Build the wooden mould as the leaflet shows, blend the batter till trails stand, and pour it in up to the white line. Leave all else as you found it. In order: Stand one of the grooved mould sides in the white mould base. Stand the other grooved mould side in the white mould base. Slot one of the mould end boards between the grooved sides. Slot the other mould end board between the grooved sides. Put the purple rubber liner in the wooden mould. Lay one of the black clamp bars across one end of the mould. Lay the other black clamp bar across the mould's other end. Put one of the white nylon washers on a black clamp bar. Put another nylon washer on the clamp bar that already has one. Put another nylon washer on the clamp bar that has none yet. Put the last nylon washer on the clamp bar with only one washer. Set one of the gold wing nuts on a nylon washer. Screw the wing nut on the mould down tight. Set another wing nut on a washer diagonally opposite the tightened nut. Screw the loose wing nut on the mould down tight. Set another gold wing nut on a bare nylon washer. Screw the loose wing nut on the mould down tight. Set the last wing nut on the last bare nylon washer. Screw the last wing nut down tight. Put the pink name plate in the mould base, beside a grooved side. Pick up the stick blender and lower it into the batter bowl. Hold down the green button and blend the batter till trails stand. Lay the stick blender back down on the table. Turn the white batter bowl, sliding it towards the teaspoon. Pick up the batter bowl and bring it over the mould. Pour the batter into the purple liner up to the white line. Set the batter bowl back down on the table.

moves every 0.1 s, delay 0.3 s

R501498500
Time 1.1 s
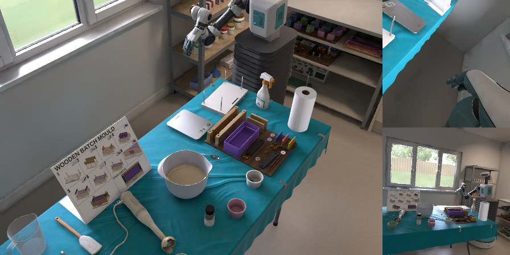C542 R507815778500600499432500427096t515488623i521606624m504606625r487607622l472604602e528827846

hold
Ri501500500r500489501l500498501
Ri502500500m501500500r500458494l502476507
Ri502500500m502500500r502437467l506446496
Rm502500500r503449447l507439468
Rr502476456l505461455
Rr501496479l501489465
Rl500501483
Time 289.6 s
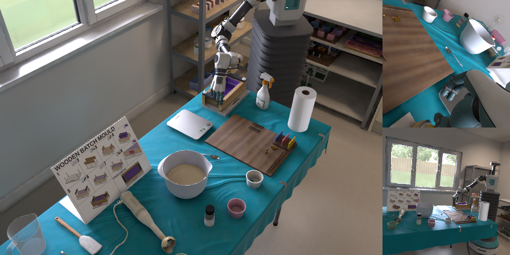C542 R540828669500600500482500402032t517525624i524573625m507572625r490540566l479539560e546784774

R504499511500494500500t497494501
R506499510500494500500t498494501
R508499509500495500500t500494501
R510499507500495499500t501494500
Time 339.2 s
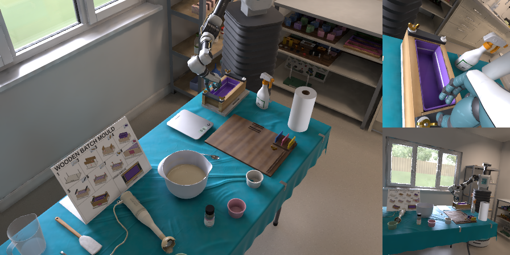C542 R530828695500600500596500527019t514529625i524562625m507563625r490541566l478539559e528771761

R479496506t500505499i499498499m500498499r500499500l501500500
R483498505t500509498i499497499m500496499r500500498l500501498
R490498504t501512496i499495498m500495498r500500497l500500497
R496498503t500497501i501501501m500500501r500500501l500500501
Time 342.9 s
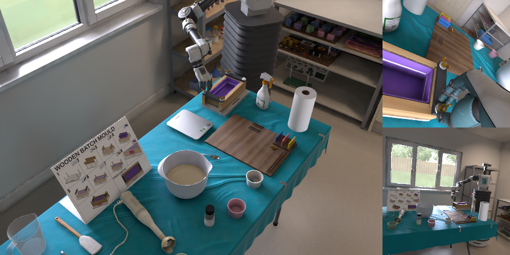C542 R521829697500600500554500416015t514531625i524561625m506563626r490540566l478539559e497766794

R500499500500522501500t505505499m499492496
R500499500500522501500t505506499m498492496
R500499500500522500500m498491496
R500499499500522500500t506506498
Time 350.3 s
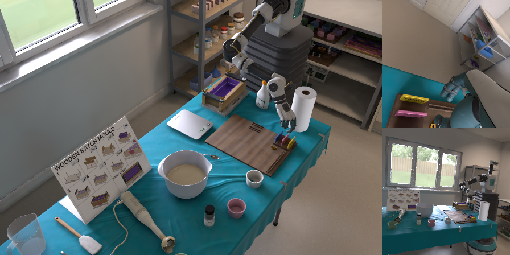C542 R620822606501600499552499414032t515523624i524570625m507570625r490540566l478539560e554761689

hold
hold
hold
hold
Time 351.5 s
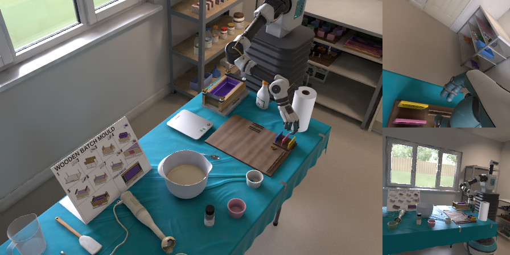C542 R621824603501600499550499413032t515523624i524570625m507570625r490540566l478539560e558764687

R476536505500517501500
R482530508500512500500
R490519506500507500500
R496510504
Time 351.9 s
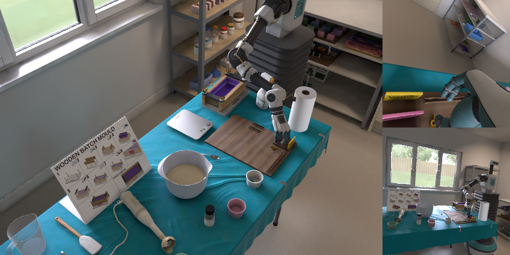C542 R612838600500600500530500404032t515523624i524570625m507570625r490540566l478539560e563776693

hold
hold
hold
hold
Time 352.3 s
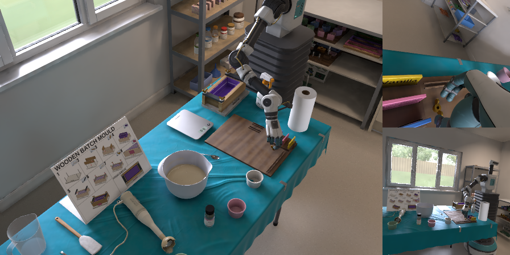C542 R607847602501600500518500402032t515523624i524570625m507570625r490540566l478539560e565781697

hold
hold
R500498500
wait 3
R501501501
R501504500
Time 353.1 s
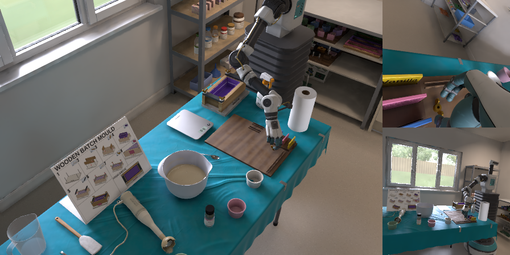C542 R607848602500600500518500402032t515523624i524570625m507570625r490540566l478539560e565781697

R501509500500501500500
R501511500
R501510501
R501506501
R501502501
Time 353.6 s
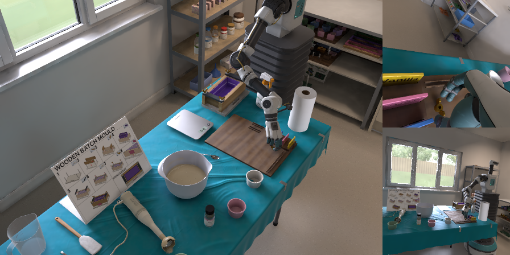C542 R607850602501600500518500402032t515523624i524570625m507570625r490540566l478539560e567782697

hold
hold
Rt500505500i500495500m500496500
hold
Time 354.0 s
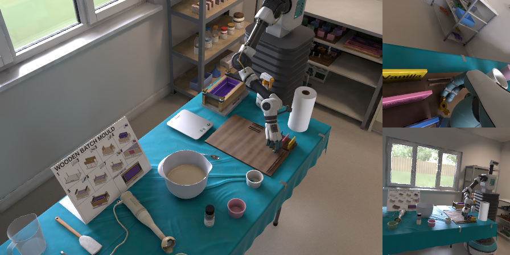C542 R607853602500600500517500402032t515523624i524570625m507570625r490540566l478539560e570785698

Ri500495500m500496500
Rt500504500i500494500m500496500
Rt500504500i500494500m500496500
Ri500494500m500496500
Rt500504500i500494499m500496500
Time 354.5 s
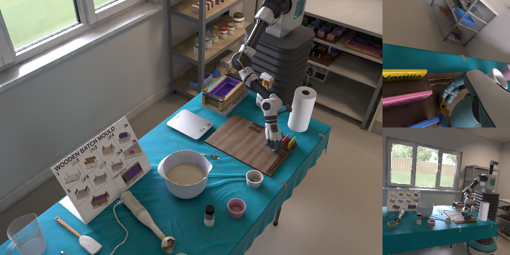C542 R607853602500600500517500402023t515528624i524565626m507566625r490540566l478539560e570785698

Rt499504500i500494499m500496500
Ri500495500m500496500
Rt500499500i500501500m500496500
Ri499501500m500496500
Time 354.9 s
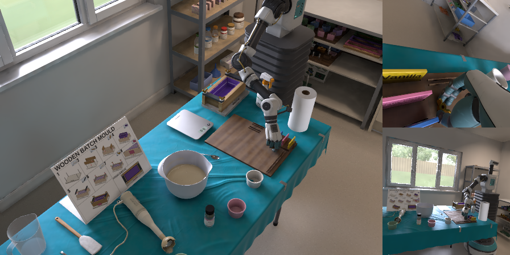C542 R607853602500600500517500402013t515532624i524558625m507561625r490540566l478539560e570785698

Rm500495501
Rt500503500i500499500m499500500
Rt501507499i500496499m499499499r500500499l500500499
Ri500497499r500500497l501500497
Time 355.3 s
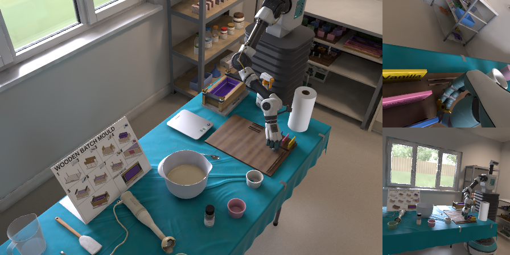C542 R607853602500600500517500402011t515531625i524558626m507557625r490540566l478539560e570785698

Rt500506499i499496499m500497499
Rr500500497
Ri499495499m500497499r500501498l500501498
Rt501507498r500501497
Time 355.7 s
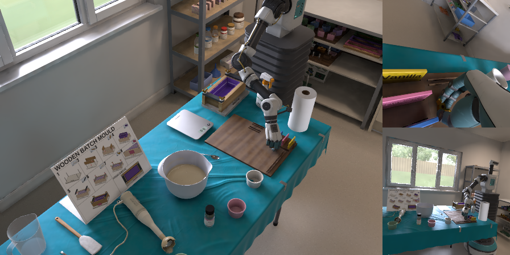C542 R607853602500600500517500402009t515533625i524557626m506556625r490540564l479539558e570785698

Rl500501498
R501497501r499501498l500501498
R501495501r499501498
R503486501l500500498
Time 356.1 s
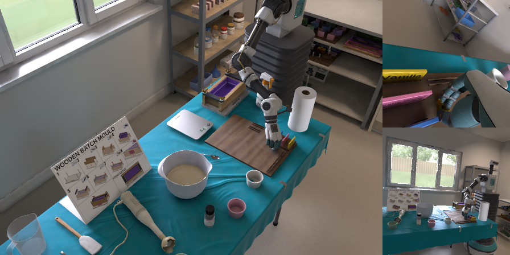C542 R607853602500600500517500402008t515533625i524556626m506556625r490541561l479540555e570785698

R506475501500499501500t501508498i499495498m500497498r500501498l500500499
R513464503500498501500
R523458505501497500500
R533457506501496500500l500500499
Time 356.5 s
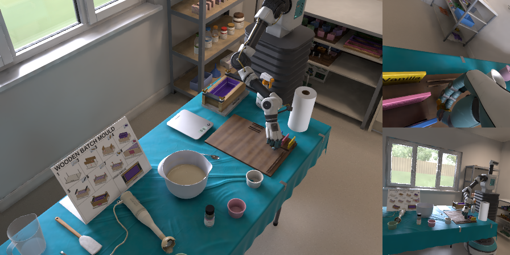C542 R608850602500600500517500402008t515533625i524557626m506556625r490542559l478541553e568784697

R541458506502494501500t501509497r500500499
R544461507502494501500i499495498r500501499l500501499
R544465507502494501500r500501499
R537471507501495500500r500501499
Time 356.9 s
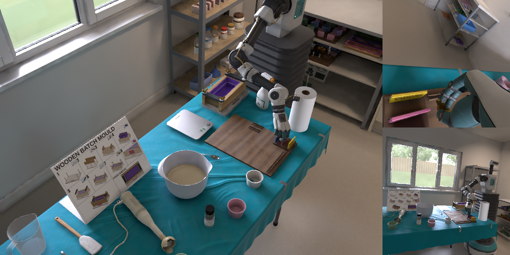C542 R617835604500600500522501402008t515533625i524556626m506555625r490542558l478541552e565778694

R527479505501496500500l501500499
R515487503
hold
hold
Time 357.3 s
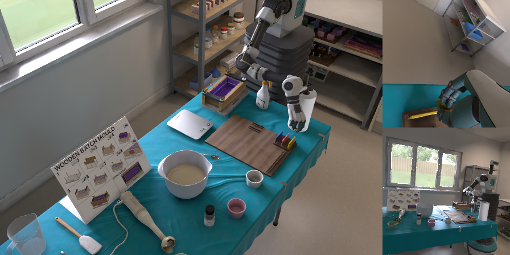C542 R632823606499600502529503404007t515534624i524557625m506556625r490543557l478542551e574782691

hold
R501498501
hold
B498502494
B493507484
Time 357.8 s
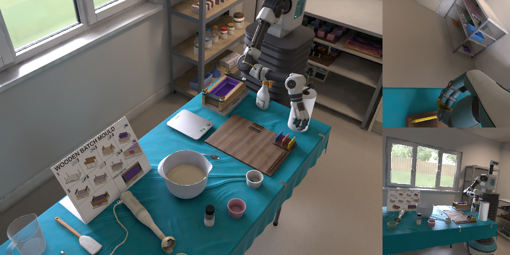C542 R635821606499600503530503405007t515534624i524557625m506556625r490543556l478542551e577784690

R500498502 B488512471
B484517459
B480521449
Ri498494498m500497499 B476525439
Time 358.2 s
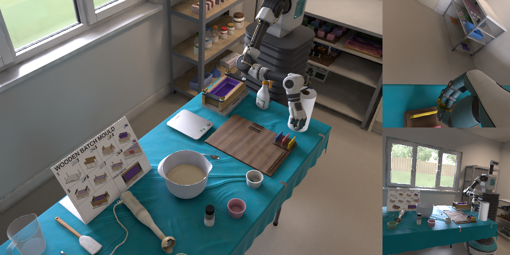C542 R630821608499600504527504404007t515534624i524557625m506556625r490543556l478542551e576784693

B474528432
B472531426
B471532422
B470533420
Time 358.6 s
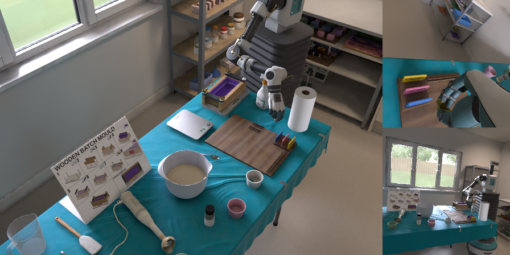C542 R605821625499600503512503401008t515534624i524557625m506556625r490543556l478542551e565784715

B470534419
B470534421
B471532423
B473530428
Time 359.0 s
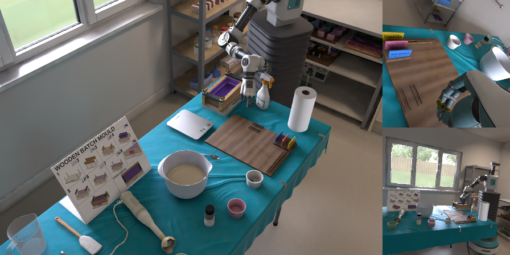C542 R574821655500600503489503401008t515534624i524557626m506556625r490543556l478542551e556784750

B476526436
B478523444
B482518455
B486514465
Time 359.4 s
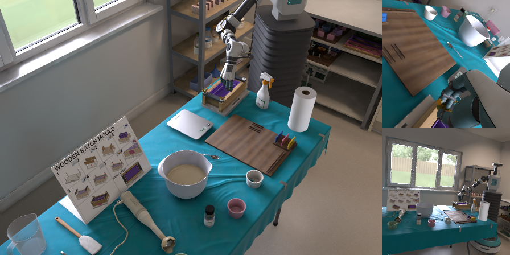C542 R552820690501600503468503405008t515534624i524557625m506556625r490543556l478542551e555784787

B492509477
B496505489
hold
hold
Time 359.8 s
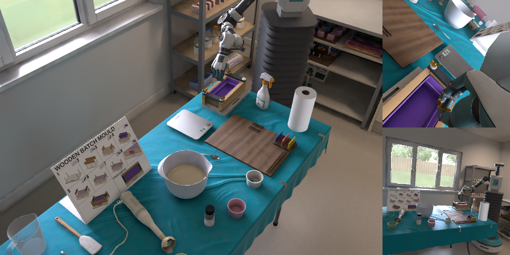C542 R543820712501600503456503410008t515534624i524557625m506556625r490543556l478542551e558784811

hold
hold
hold
hold
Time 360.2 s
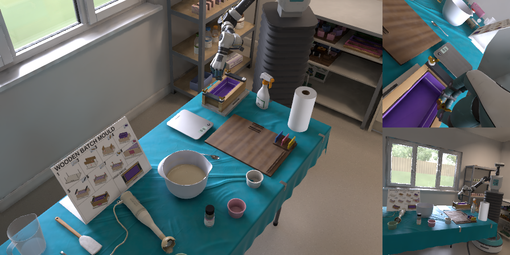C542 R542821713501600503455503411008t515534624i524557625m506556625r490543556l478542551e559784814

hold
hold
R506499502
R513499506
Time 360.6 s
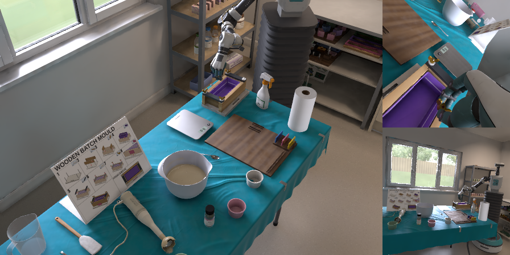C542 R542821713501600503455503411008t515534624i524557625m506556625r490543556l478542551e559784814

R526501511499499500500
R537502516
R546503519499499500500
R550503520499499500500
R551504521499498500500
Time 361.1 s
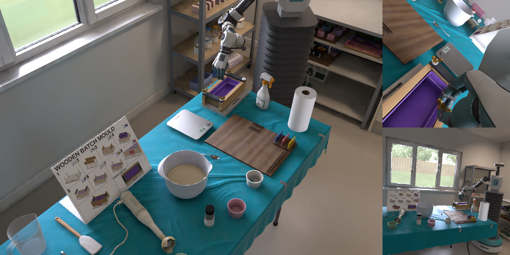C542 R547821715501600503456503410008t515534624i524557625m506556625r490543556l478542551e560785816

R550504520
R543504518
R535505514500499500500
R522504509
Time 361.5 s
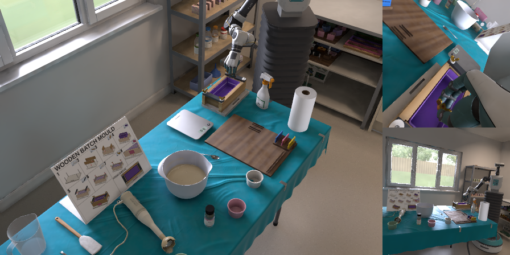C542 R565823723501600501457501410008t515534624i524557625m506556625r490543556l478542551e571795822

R512504504
hold
hold
R501499500
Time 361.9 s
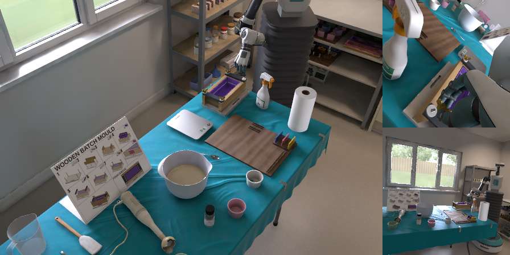C542 R579825729501600500458501409008t515534624i524557625m506556625r490543556l478542551e588803826

hold
hold
hold
hold
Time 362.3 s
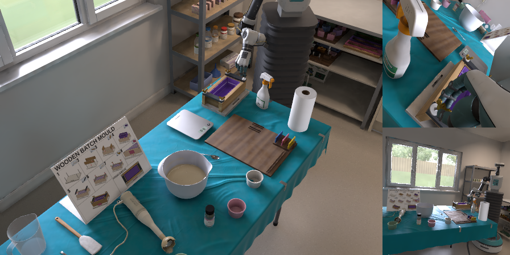C542 R579826729501600501458501409008t515534624i524557625m506556625r490543556l478542551e590803827

R501499500499500500500
hold
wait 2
R502499499
R502500499
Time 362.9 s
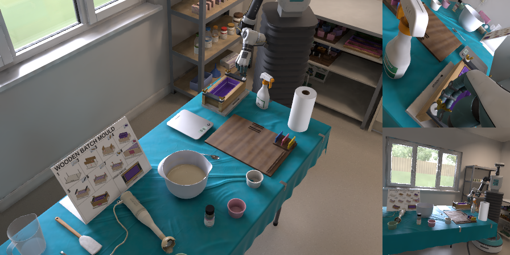C542 R580826729501600500459500409008t515534624i524557625m506556625r490543556l478542551e590803827

R501501499
R501502500
R501503500
R501504500
R501504500
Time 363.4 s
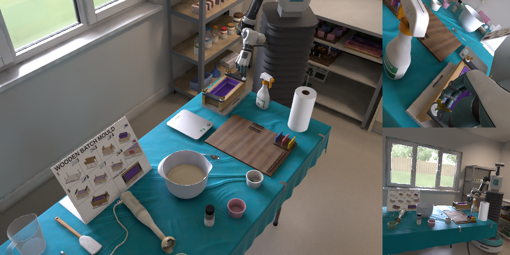C542 R580826729501600500459500409008t515534624i524557625m506556625r490543556l478542551e590804827

R501503500
hold
R501500499
hold
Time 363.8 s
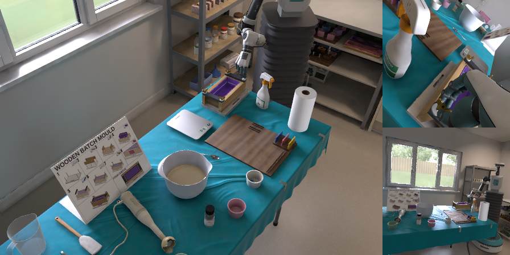C542 R580828729501600500458500409008t515533624i524557625m506556625r490543556l478542551e591804827

hold
hold
R501499500
R500500500
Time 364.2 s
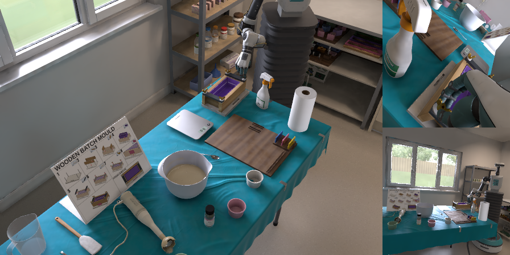C542 R580829729501600500458500409008t515533624i523556625m506556625r490543556l478542551e591804828

R500501500
R500503500
hold
R500502500t499510498i499494498m500499500
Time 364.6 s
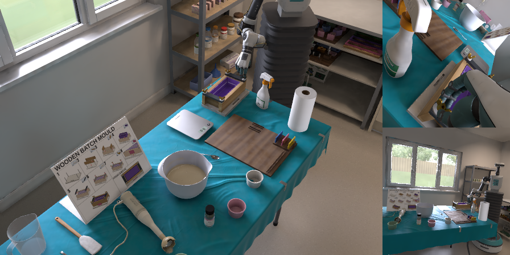C542 R580829729501600500459500409008t515533624i523556625m506555625r490543556l478542551e591804828

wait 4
R500501499t500505499i499497499m500499500
R500500499t501500500i499500500m500499500
R501499500t500498500i500502500m500502500
R502498501t500496500i500505500m500505500
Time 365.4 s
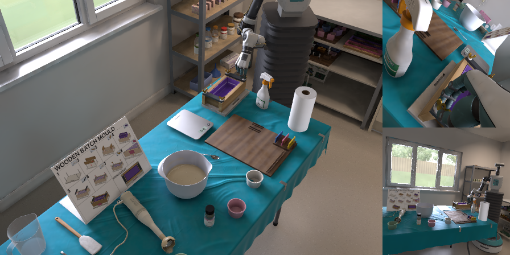C542 R580830729501600499458500409007t515533625i524556625m506555625r490543556l478542551e591804828

R503496500t500491499i500512500m500514500r500499502l500499501
R503494498500500501500t500489499i500517499m500516500r500500504l500498505
R503493495t500493499i500511500m500512500r500499504l500499504
R503495494t500497500l501498504
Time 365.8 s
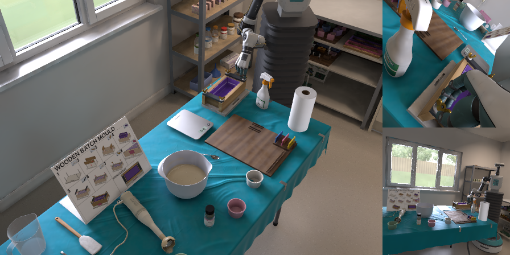C542 R580829729501600500458500409012t515530625i524558625m506557625r490543556l478542551e591804828

R504497491500498500500r500497504l501499504
R505498489500496500500r500498504l501499504
R505499488500495500500r500499504
R504499489500495500500r500500502
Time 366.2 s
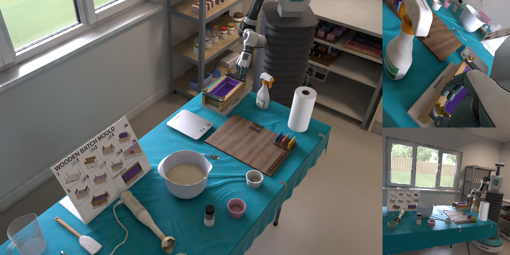C542 R580828727500600500459500409037t515521624i523573625m506572625r490542561l479539556e593804826

R502499490500495500500r500500502l500500501
R500499491500495500500
R498499492500495501500t500501500
R496498492500495500500
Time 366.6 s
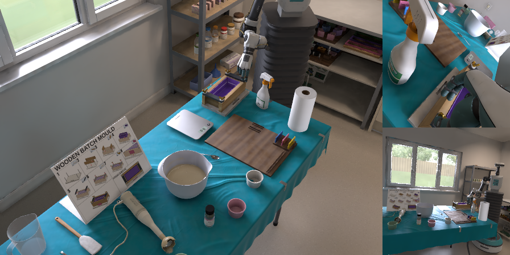C542 R582828723500600500465500406037t515521624i523573625m506572625r490540565l479539559e594805822

R495499493500494500500t500504499
R493499494500494500500t500505499
R492499497500495500500t499506499
R492498499500495500500t498506499
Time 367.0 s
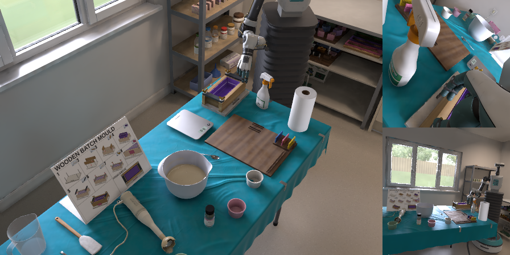C542 R581828720500600500471500404040t515517625i523573625m506572625r490540566l479539560e592804819

R493499502500495500500
R493499504500494501500t496503500
R494499506500494501500
R495499508500495500500t496499500
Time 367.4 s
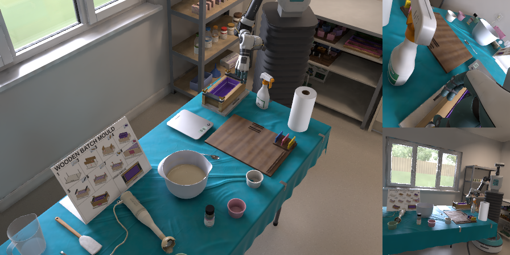C542 R578828719501600500478500402035t518523624i523573625m506572625r490540566l479539560e585802819

R498499509500495500500t496497500
R499500510500495500500t496496500
R502500510500494500500t497495501
R504500511500494500500t498494501
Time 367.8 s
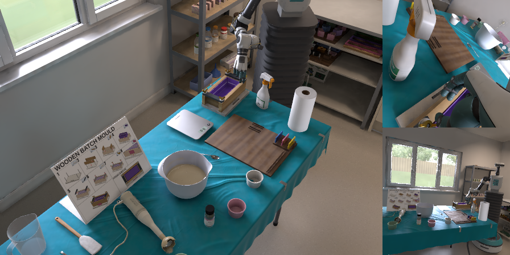C542 R576828720500600500485500401031t516527624i523573625m506572625r490540566l479539560e579799822

R506499510500495500500t499493501
R508499509500495500500t500493501
R510499506500495500500t501493501
R511499504500495500500t502495501
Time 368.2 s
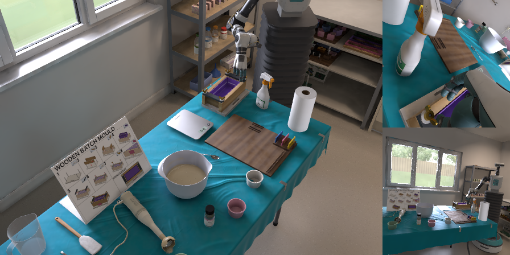C542 R576828723500600500491500400032t513525624i523573625m506572625r490540566l479539560e574796826

R512499502500495500500t503496500
R512499500500495500500t504498500
R512499498500495500500t505499500
R511498496500495500500t505500500
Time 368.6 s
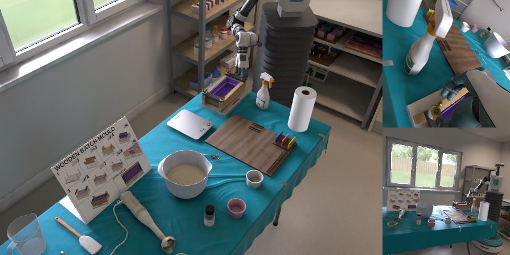C542 R579828726500600500499500400038t511519625i523573625m506572625r490540566l479539560e573796829

R510499495500495500500t505502500
R508499493500495500500t504503500
R507499491500495500500t504504500
R505498490500495500500t503505500
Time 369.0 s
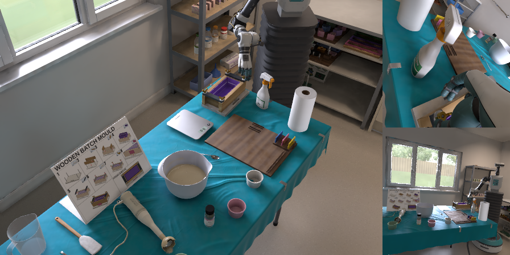C542 R583828726500600500506500400041t514517625i523573625m506572625r490540566l479539560e577798828

R503498490500495500500t502506500
R500499491500495500500t501506499
R498499491500495500500t500506499
R496499492500495500500t499506499
